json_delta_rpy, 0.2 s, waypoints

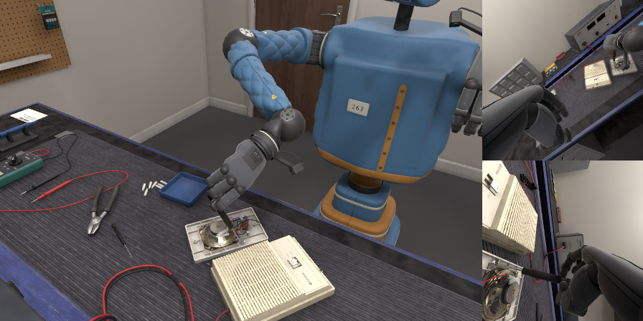R 721 -168 123, 43 -62 -66, 90 34 27, 0, tips 17 38 107, 25 60 109, 6 45 63, -14 43 56. L 438 201 280, 0 0 -100, -100 0 0, 22, tips 17 -27 124, 25 -66 125, 6 -66 125, -14 -67 121. Camera 1105 159 548, -69 -46 -55, -55 83 0

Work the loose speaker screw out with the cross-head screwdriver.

{"right": {"position": {"x": 0.3, "y": -0.6, "z": 0.4}, "grip": 0.01, "thumb": {"thumb_x": 1.7, "thumb_y": 5.4, "thumb_z": -2.9}, "index": {"index_x": 0.0, "index_y": -5.9, "index_z": -3.7}, "ring": {"ring_x": 0.0, "ring_y": 0.0, "ring_z": -0.1}}, "left": {"position": {"x": -0.8, "y": -1.0, "z": -0.6}, "thumb": {"thumb_x": 0.3, "thumb_y": 0.0, "thumb_z": 0.5}, "index": {"index_x": 0.3, "index_y": -0.4, "index_z": -0.8}, "middle": {"middle_x": 0.0, "middle_y": 0.1, "middle_z": -0.6}, "ring": {"ring_x": -0.5, "ring_y": -0.2, "ring_z": 0.0}}}
